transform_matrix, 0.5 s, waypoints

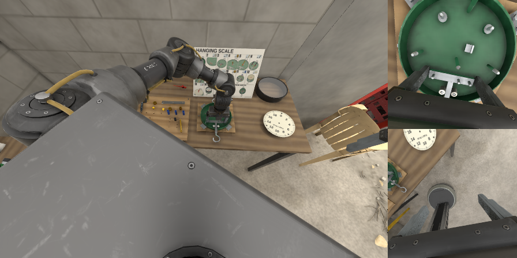R 422 -301 408, 0 0 -100, 0 -100 0, 110. L 527 155 20, 0 0 -100, 52 -86 0, 100. Base. Head 34 63. Camera 102 35 724, 37 26 -89, 56 -83 0
right matrix: 1.000 -0.001 0.000 0.422 -0.001 -1.000 0.000 -0.301 0.000 0.000 -1.000 0.408; gripper: 0.110
left matrix: 0.856 0.517 0.002 0.527 0.517 -0.856 0.001 0.155 0.002 0.000 -1.000 0.020; gripper: 0.100
base: 0.000 0.000 0.000
head: 0.599 1.101

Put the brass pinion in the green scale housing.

left matrix: 0.856 0.517 0.001 0.524 0.517 -0.856 0.002 0.167 0.002 -0.001 -1.000 0.070; gripper: 0.060
base: -0.001 0.000 -0.001
head: 0.598 1.100
